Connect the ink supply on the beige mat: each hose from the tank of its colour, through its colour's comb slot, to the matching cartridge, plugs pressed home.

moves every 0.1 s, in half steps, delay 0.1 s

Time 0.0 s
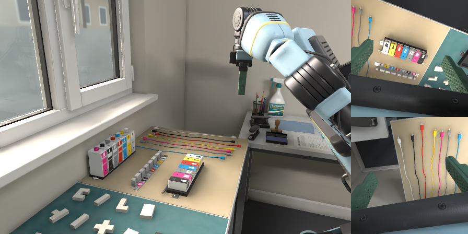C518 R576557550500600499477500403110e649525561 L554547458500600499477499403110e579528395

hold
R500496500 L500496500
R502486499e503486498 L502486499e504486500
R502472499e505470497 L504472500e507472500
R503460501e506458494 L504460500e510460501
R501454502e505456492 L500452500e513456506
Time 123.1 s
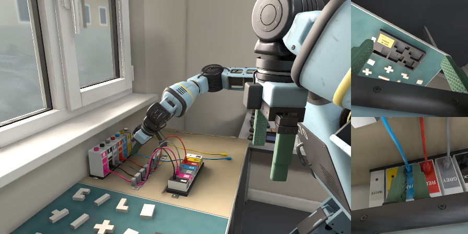C518 R454623491448583519466500406011e540549526 L539551344500600500493500400110e579529287

R494516501500500500500
R498504501
hold
hold
hold
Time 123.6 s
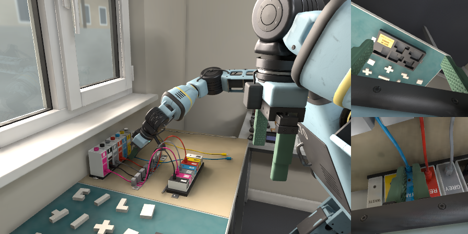C518 R454625492448583519466500406011e539551525 L539551344500600500493500400110e579529287

R496500511
R489500520
R484500518
R481500511
R482498503
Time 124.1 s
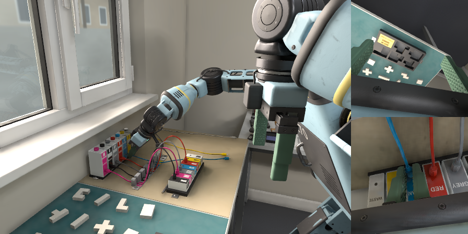C518 R451625495448583519466500406011e540551525 L539551344500600500493500400110e579529287

R487498506
R489498505
hold
hold
hold
R491498504
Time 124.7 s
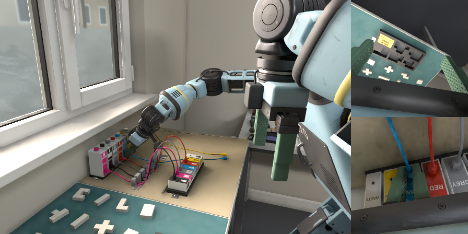C518 R450625495449584519466500406011e539552524 L539551344500600500493500400110e579529287

R487498506
R482498508
R478498510
R480498509
hold
hold
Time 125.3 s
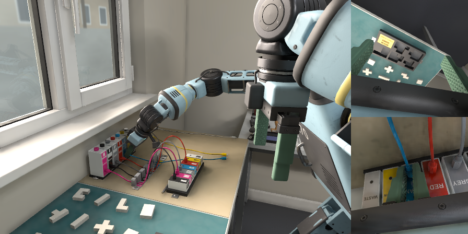C518 R449625495450584518466500406011e538552523 L539551344500600500493500400110e579529287

hold
R489498505
R493498503
R496498502
R500496500501500502511
R502496499
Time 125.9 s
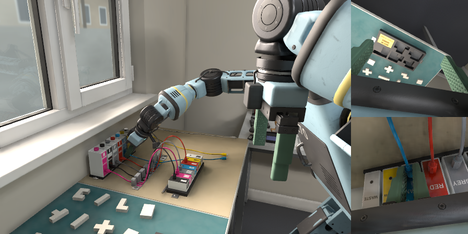C518 R449625495449584519466500406014e539552523 L539551344500600500493500400110e579529287

hold
hold
R500496500
R504474498
R510444498500502500500
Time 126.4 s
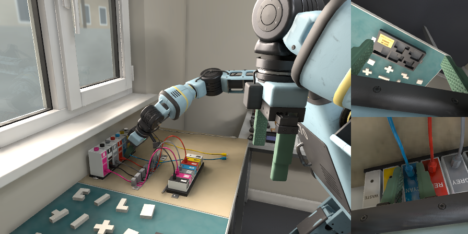C518 R449624495449584519466500406022e539550524 L539551344500600500493500400110e579529287

R523418497500510500500
R539402499500522500504
R560408498500542500500e509438511
R579424501500562500500e503444497
R590446501500572500500
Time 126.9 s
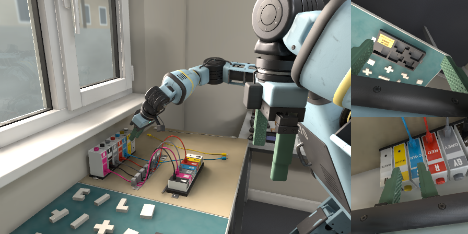C518 R460601495454584530445500417026e542536528 L539551344500600500493500400110e579529287

R595466503502574499500
R594484505501574497500
R589492505499576498500
R587500506499576498500e495494489
R587506506501574497500e499472487
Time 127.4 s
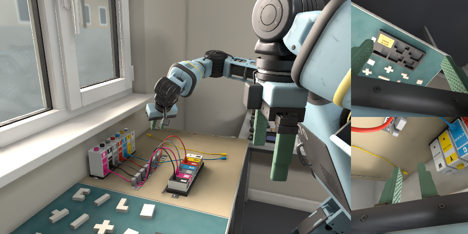C518 R482594495480584550406499465026e541533527 L539551344500600500493500400110e579529287

R586510507500576500500e503472492 Le502498499
R583514506500576500500e504480500 Le500502500
R584520507499576498500e509488511
R582518508500574500500e513500525
R585524509500576500500e519510540
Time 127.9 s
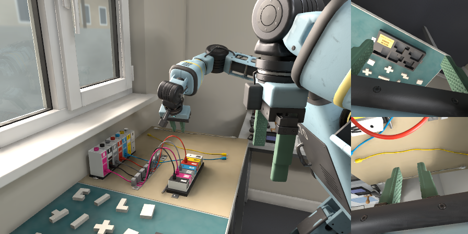C518 R507598497521585549408500540026e543527528 L539551344500600500493500400110e579529287

R586528508500576500500
R590532507500574500500
R593536508498574501500
R596544511498574501500
R596550511500568500500
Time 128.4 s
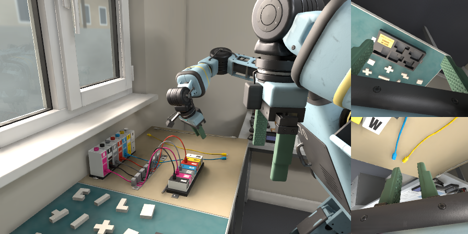C518 R531606499546586523456500590026e554533545 L539551344500600500493500400110e579529287

R593558508500552500500
R579562505500534500500
R552554504500516500500
R525542502
R509524501
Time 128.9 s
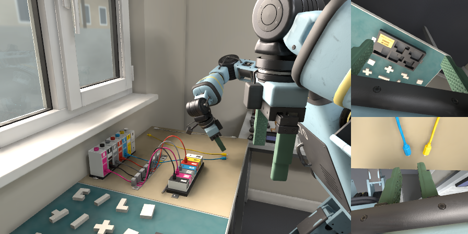C518 R551620501551586506489500599026e563540555 L539551344500600500493500400110e579529287

R502508499500500500500
hold
hold
R496528502500500500495
R494554502
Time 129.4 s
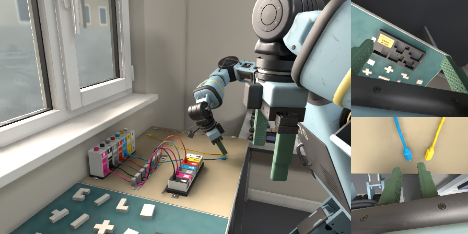C518 R551626501551586506489500599025e562543555 L539551344500600500493500400110e579529287

R496544502
R498520501
hold
hold
R499502498500502500479
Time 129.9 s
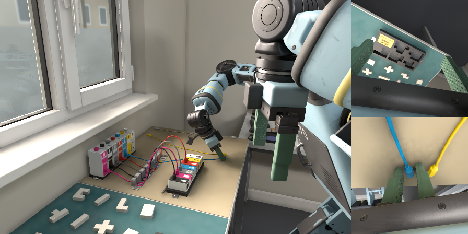C518 R551632501551586506489500599021e561546554 L539551344500600500493500400110e579529287

hold
R500502500
hold
hold
hold
R492472501
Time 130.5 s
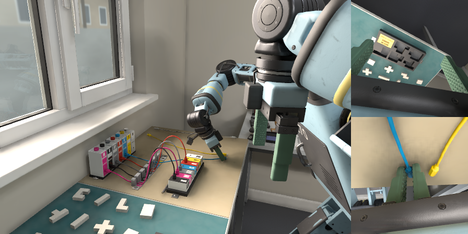C518 R551632501551586505490500600011e561546554 L539551344500600500493500400110e579529287

R480440500
R471414497
R466402493501500502500e500450496
R461398484498502512500e503444497
R454402474499506522500
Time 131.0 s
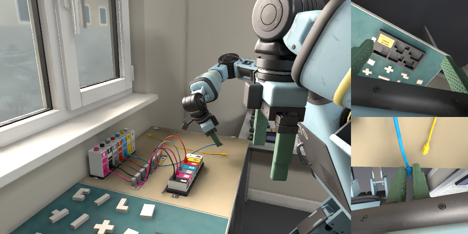C518 R544612500549587505491500600011e562538554 L539551344500600500493500400110e579528287

R449410463499514538500
R444414450498518551500
R441422445499520559500
R441426443501520563500e506442484
R441430443504520564500e498442475
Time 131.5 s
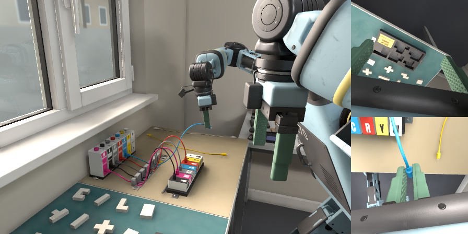C518 R528586486503600500507499600011e565521552 L539551344500600500493500400110e579529287

R441436443508520564500e486444462
R437446440511522565500e469448444
R435462441512522564500e459446424
R442504447514520562500e443468409
R454550459516520558500
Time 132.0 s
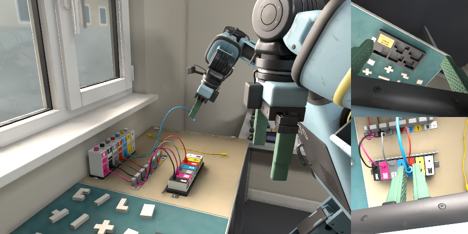C518 R511575471448584516527499596011e556508535 L539551344500600500493500400110e579529287

R472584475517518554500
R487598490516516547500
R499602498513512536500e434576407
R502598499508508525500e450574426
R500584500
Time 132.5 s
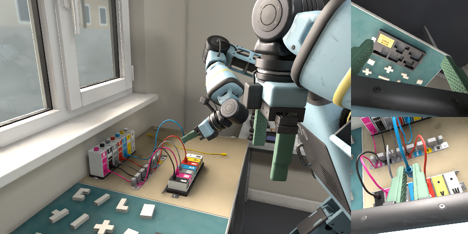C518 R507600467424556533540500592011e537523510 L539551344500600500493500400110e579529287

R501568502
R501548502500500500500
R501536502
R500518500
hold
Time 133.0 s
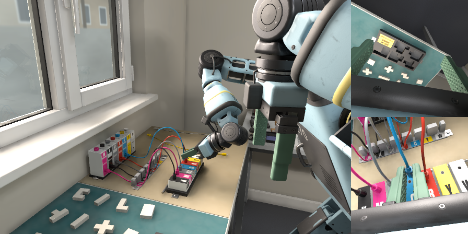C518 R507612467424555534540500591011e534533506 L539551344500600500493500400110e579529287

hold
R499508494
R497516488499500503500
R498520490
R500520496e496510486
R500518500
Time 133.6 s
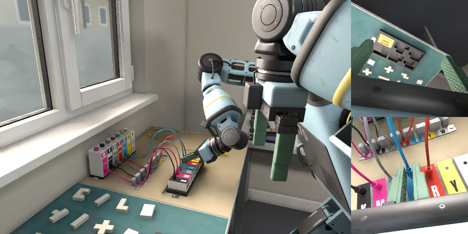C518 R507615466423554534541501591011e533536504 L539551344500600500493500400110e579529287

R500514500
R500512500499500498500
hold
hold
hold
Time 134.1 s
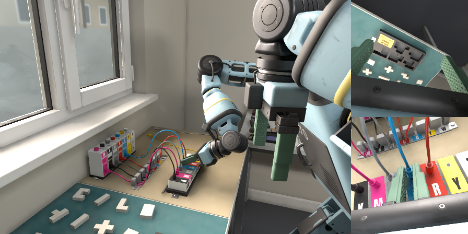C518 R507617465423553534541501591011e533537503 L539551344500600500493500400110e579529287

hold
hold
R500510500
R500514500
R500520500
R500522500
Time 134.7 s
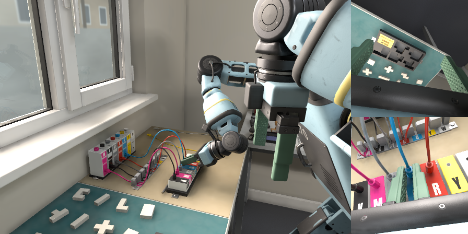C518 R507618465422553534541501591012e533538502 L539551344500600500493500400110e579529287

R500516500
hold
hold
R500512500
R500506500
R500502500
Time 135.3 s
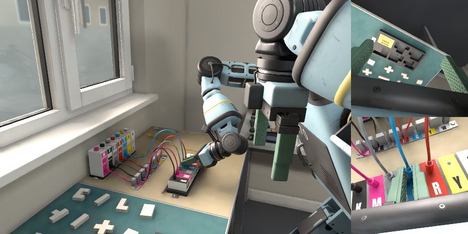C518 R507618465422553534541501591011e533538503 L539551344500600500493500400110e579529287

R500498500498500496510
R500496500499500498509
hold
hold
R504498498
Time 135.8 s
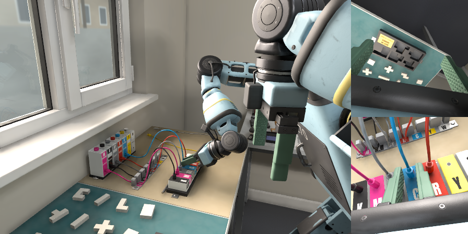C518 R507618465423554534541501591020e533538503 L539551344500600500493500400110e579529287

R515480494
R526458489499500498500
R525432493496498491500e512442523
R516414502491498480510e527418552 Le500500500
R497410514488498468500
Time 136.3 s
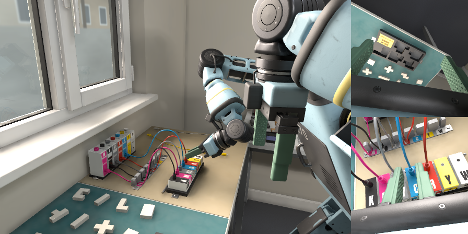C518 R512604464427561531540501592030e536526509 L539551344500600500493500400110e579529287

R480416524484498459500
R461426532482498453500
R449438537481496451500
R436458543480496450500
R428482544481494451500
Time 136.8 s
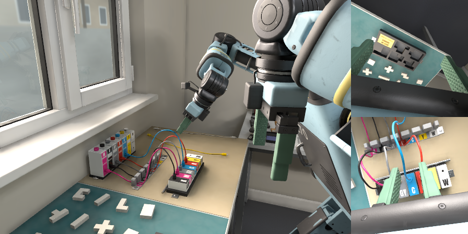C518 R501585473459590517538500593030e550516534 L539551344500600500493500400110e579529287

R425508543482494453500
R425526539484496457500
R429538533487496464500
R436544528491496473500
R450538521496498486500e473530468
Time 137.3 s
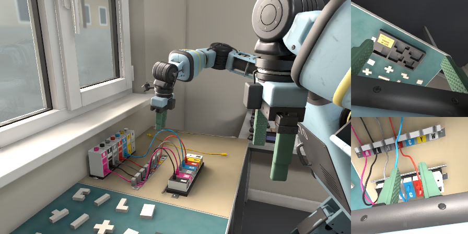C518 R483590483491600503534500594030e546525533 L539551344500600500493500400110e579529287

R465528515e482518479
R482516508e492508491
hold
hold
R500500500500500500500
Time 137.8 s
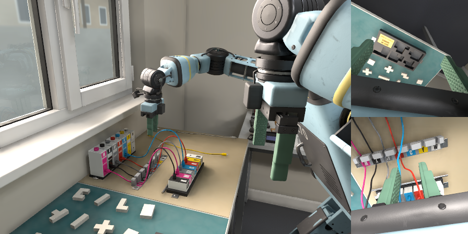C518 R476596485495600502533500594030e542530528 L539551344500600500493500400110e579529287

R500500500
R499502498499500498500
R493510488496498486500
R488520477492496471500
R485528470489496465500
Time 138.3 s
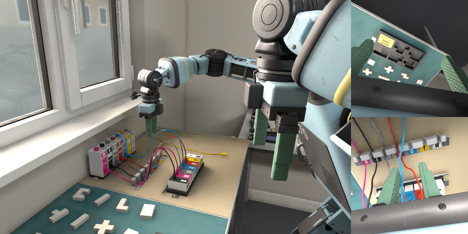C518 R475598483506600498532500595030e539534522 L539551344500600500493500400110e579529287

R494544476492496477500
R505556487496498491470
R506540498
R503514501
hold
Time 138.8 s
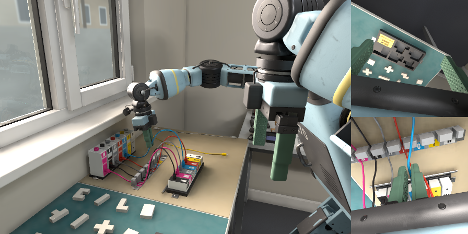C518 R475608480517598495530500595002e535542514 L539551344500600500493500400110e579529287

R500502500
R509512505499504498500
R517526510498506496500
R523538514498508496500
R529546516498510496500
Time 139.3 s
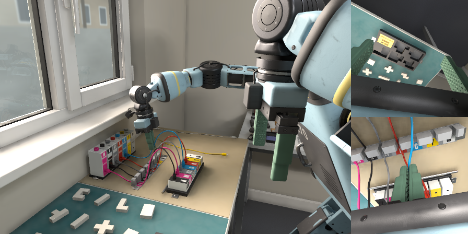C518 R478613481518598493534500594002e536544518 L539551344500600500493500400110e579529287

R525550513
R517548508498500496500
R510548502498496496500
R506546498499494498500
R502540499500492500500
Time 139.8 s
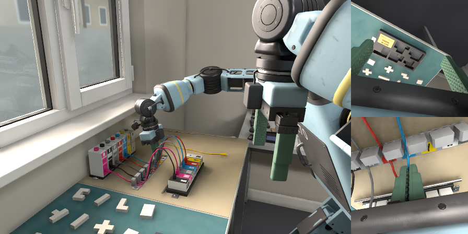C518 R482626483521597492534500594002e537550520 L539551344500600500493500400110e579529287

R500532500500492500500
R500520500
hold
hold
hold
R499502503500500500517
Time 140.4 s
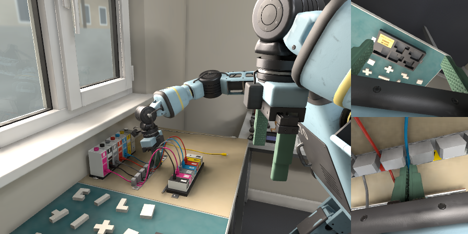C518 R483630483522597493531500595002e537553519 L539551344500600500493500400110e579529287

hold
hold
hold
R496498500500500500510
R486496502
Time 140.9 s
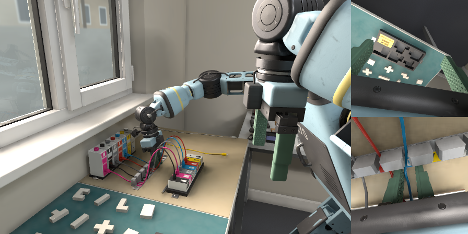C518 R482630483522597493531500595029e537553519 L539551344500600500493500400110e579529287

R482486503
R485468505
R479450507506500513500
R459434516514500538500
R446418532514496548500e519422549
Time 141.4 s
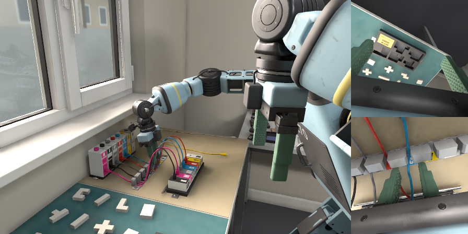C518 R476621485510599497532499595029e537547520 L539551344500600500493500400110e579529287

R462416549508488529500
R484430568503472507500
R501446578498448494500
R513464581497432488497
R518476577500426485500
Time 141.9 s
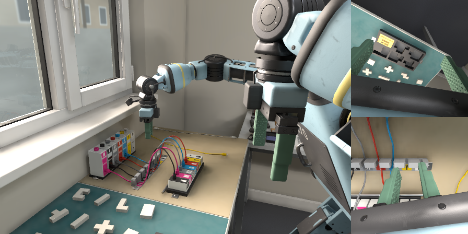C518 R472603503501600500496500600026e543537531 L539551344500600500493500400110e579529287

R517484571502426484500
R516488567504426485500
R518492566507426486500
R517494565508426488500
R514498564510426489500
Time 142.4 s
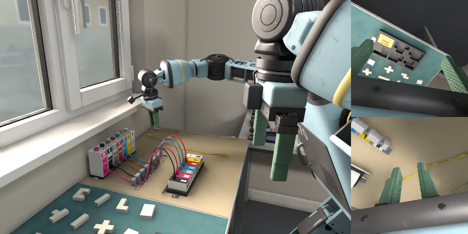C518 R477600522511599511432500574026e546537535 L539551344500600500493500400110e579529287

R512500562511426491500e512488519
R510504563511426491500
R508506564512426493500
R504510566514426496500
R502516565513428499500
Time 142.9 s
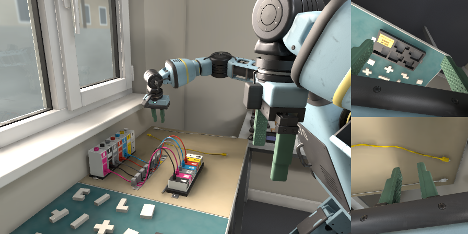C518 R480602540504596529401500512026e551535543 L539551344500600500493500400110e579529287

R495522565513428501500
R489530566514426503500
R482538564512426503500
R470548563511426506500e528522529
R460556554509432507500e516528517
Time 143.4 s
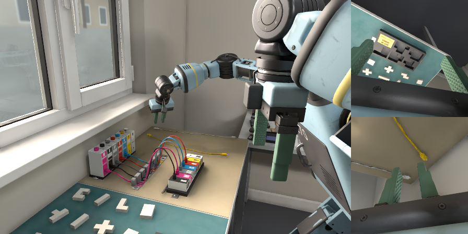C518 R476611557477591535416500446026e561539553 L539551344500600500493500400110e579529287

R454560544508448508500e498532501
R453558533504466505500
R461544521502484504500
R473526509
R488512503
